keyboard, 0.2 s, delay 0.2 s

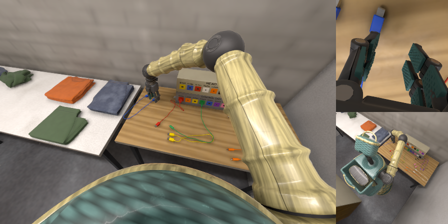R -106 634 691, 5 100 4, 78 -1 -62, 48. Base. Camera 701, 0 76 65, 100 0 0

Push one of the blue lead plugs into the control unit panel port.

> a6 f1 w3
